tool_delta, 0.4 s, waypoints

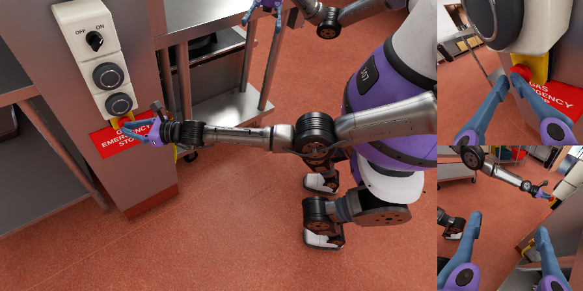R 159 437 830, -28 44 -85, -95 -1 30, 100. L -250 599 501, -97 17 20, 20 0 98, 4. Camera 1389, 3 80 60, 100 -4 0

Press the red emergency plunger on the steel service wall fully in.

R499501501500500500500 L496483471500499500504
